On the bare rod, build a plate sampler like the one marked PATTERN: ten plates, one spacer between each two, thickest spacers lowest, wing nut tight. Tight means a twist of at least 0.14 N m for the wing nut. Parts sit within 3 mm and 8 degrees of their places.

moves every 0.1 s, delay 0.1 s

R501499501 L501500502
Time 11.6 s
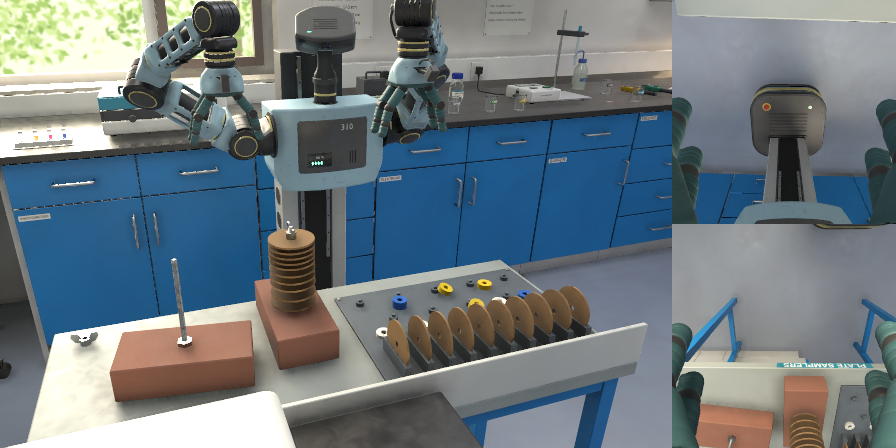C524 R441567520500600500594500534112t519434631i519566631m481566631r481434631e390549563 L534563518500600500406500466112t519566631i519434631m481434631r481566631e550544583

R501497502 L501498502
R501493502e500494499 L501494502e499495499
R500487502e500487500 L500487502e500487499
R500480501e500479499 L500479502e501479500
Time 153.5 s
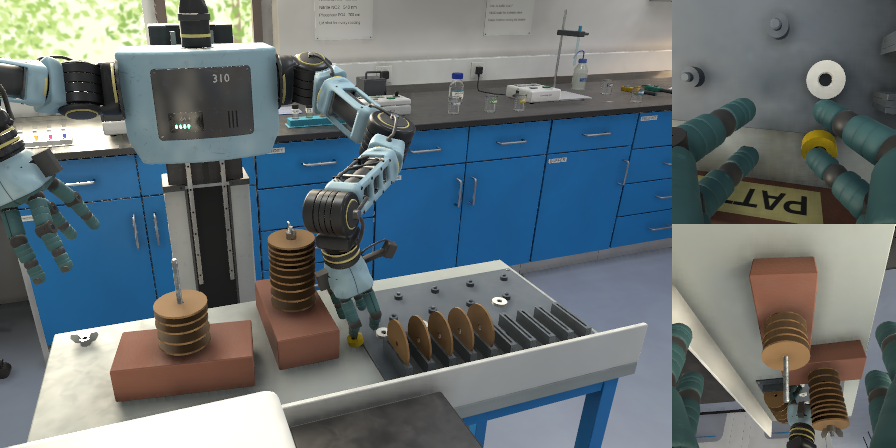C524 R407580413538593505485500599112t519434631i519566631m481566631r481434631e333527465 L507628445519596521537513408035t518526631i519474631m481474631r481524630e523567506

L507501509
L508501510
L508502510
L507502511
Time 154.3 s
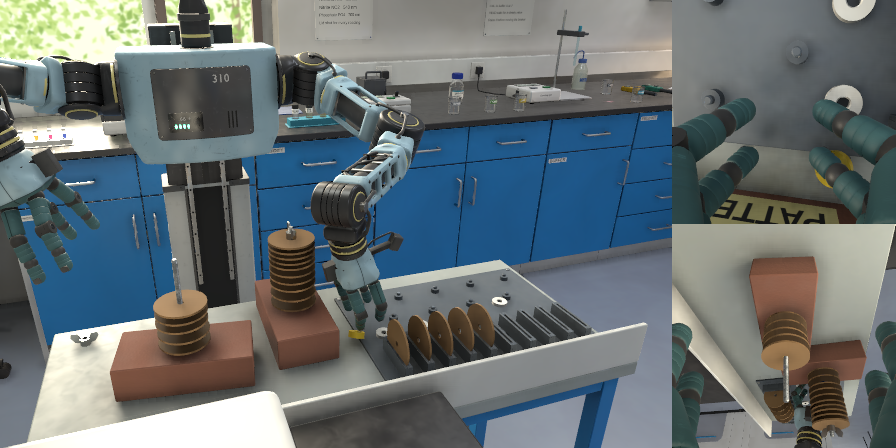C524 R408580413537593505485500599112t519434631i519566631m481566631r481434631e333527465 L510628451519596521537513408035t518526631i519474631m481474631r481527632e528567511

L500499513501500500500r500498499
L499499513
L499500513
L499501512
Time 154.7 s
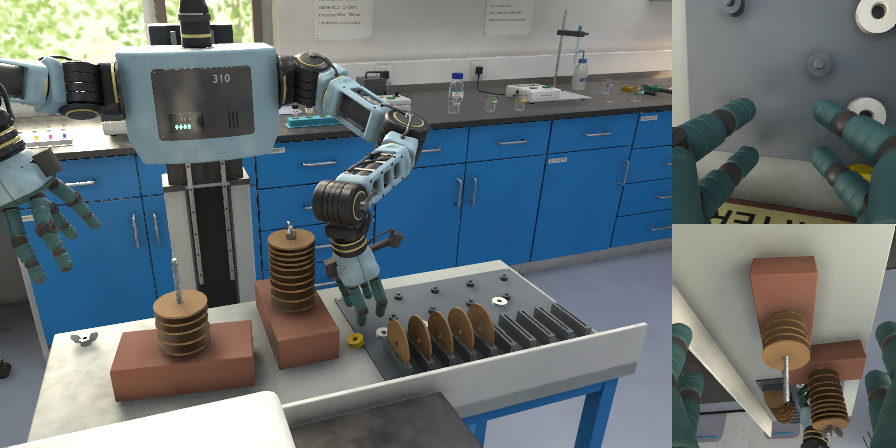C524 R407579413537593505485500599112t519434631i519566631m481566631r481434631e333527465 L510628455519596522537514408035t518526631i519474631m481474631r481526631e530567513

L500501512
hold
L500500505
hold
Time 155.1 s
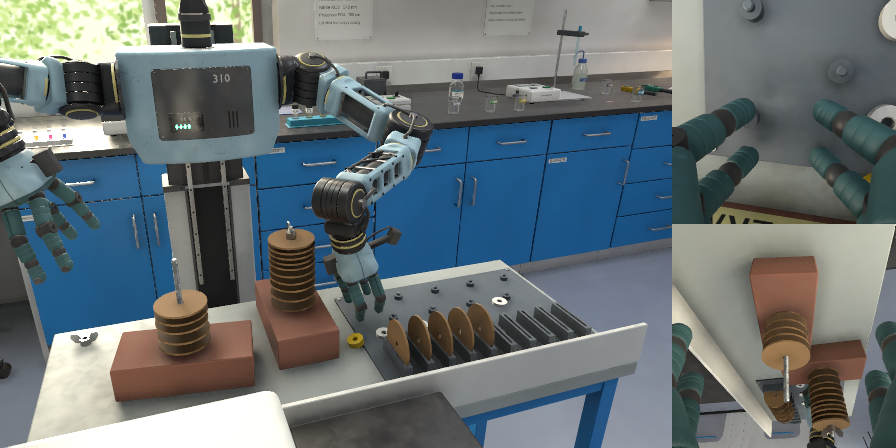C524 R407579413537593505485500599112t519434631i519566631m481566631r481434631e333527465 L510628458519596522537514408035t518526631i519474631m481474631r481526631e532568515

hold
hold
L499497492502503499500
L498494482504507497500
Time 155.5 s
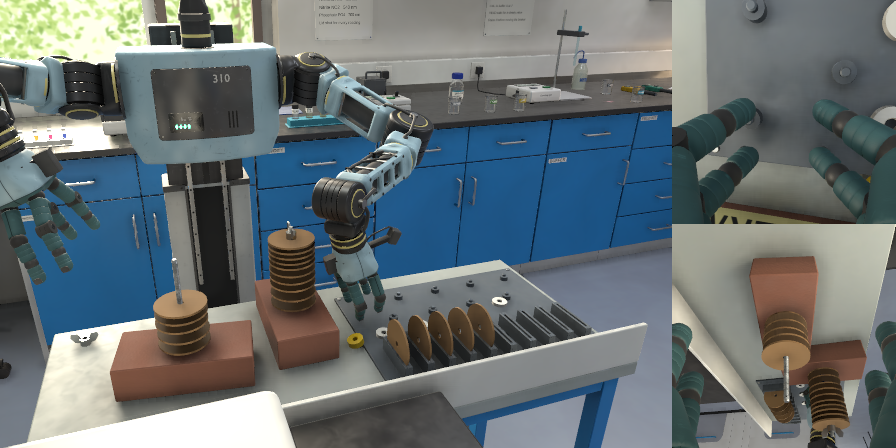C524 R407579413537593505485500599112t519434631i519566631m481566631r481434631e333527465 L510628459519596522537514408035t518526631i519474631m481474631r481526631e532568515

L497491473507510496500
L496491470507511496500
L496491469507511496500
L495492470506510496500
